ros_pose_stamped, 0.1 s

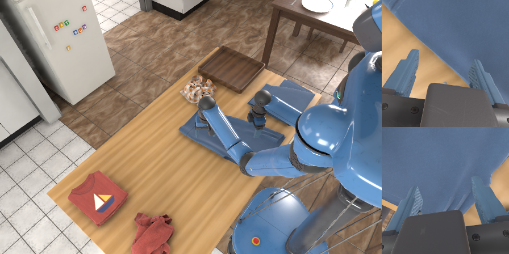R 370 -114 81, 0 1 -100, 75 -67 -1, 75. L 543 64 83, 1 0 -100, -75 -66 -1, 74. Base. Camera 74 711 1213, 39 -45 -80, -77 -63 -2
right_pose: {position: {x: 0.3698, y: -0.1142, z: 0.0811}, orientation: {x: -0.912, y: -0.409, z: -0.002, w: 0.005}}
right_gripper: {position: 0.0746}
left_pose: {position: {x: 0.5428, y: 0.0635, z: 0.0826}, orientation: {x: -0.911, y: 0.412, z: -0.005, w: 0.002}}
left_gripper: {position: 0.0744}
base: {forward: 0.0000, left: 0.0000, turn_left: 0.000}

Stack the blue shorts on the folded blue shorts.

right_pose: {position: {x: 0.3814, y: -0.1268, z: 0.0808}, orientation: {x: -0.883, y: -0.470, z: 0.002, w: 0.002}}
right_gripper: {position: 0.0776}
left_pose: {position: {x: 0.5266, y: 0.0617, z: 0.0815}, orientation: {x: -0.882, y: 0.471, z: -0.004, w: -0.001}}
left_gripper: {position: 0.0769}
base: {forward: 0.0000, left: -0.0001, turn_left: 0.000}
